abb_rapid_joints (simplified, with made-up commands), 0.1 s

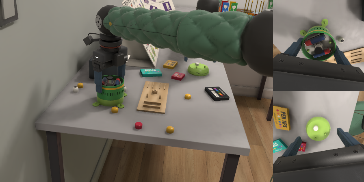R joints 84 66 -95 135 -99 84 -20, 536 -270 61, 0 0 -100, -100 1 0, 108. L joints 88 19 -96 77 89 -82 14, 895 -12 59, 0 0 -100, -69 -72 0, 89. Torso joints 609. Camera 863 858 474, -6 -89 -45, -100 4 4
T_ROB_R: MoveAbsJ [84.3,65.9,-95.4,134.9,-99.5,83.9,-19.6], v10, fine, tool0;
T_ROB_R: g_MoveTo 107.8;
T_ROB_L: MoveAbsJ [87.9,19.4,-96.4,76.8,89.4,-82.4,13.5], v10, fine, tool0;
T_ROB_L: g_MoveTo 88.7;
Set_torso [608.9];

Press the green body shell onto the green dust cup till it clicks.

T_ROB_R: MoveAbsJ [83.6,65.8,-95.7,134.6,-100.3,83.4,-19.7], v50, fine, tool0;
T_ROB_L: MoveAbsJ [87.9,19.4,-96.8,76.8,89.5,-82.2,13.6], v60, fine, tool0;
T_ROB_L: g_MoveTo 79.1;
Set_torso [607.3];
